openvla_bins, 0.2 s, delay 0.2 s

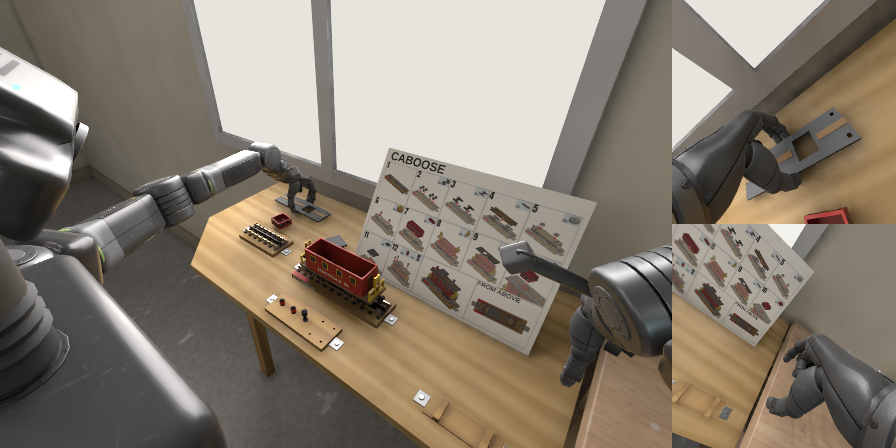R 299 162 434, 4 83 56, 64 -45 62, 41, tips 15 8 124, 15 85 125, 7 43 74, -10 40 66, -22 39 60. L -107 -63 1105, 3 82 57, -67 44 -60, 54, tips 15 -8 124, 24 -77 126, 6 -77 125, -10 -40 59, -21 -40 54. Base. Camera 586, -3 -82 -56

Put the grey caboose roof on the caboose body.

128 128 128 128 128 128 110 128 128 128 128 128 128 128 128 128 128 128 128 128 128 128 131 125 111 129 150 143 104 128 128 128 128 128 128 128 128 128 128 128 128 128 127 127 128 128 128
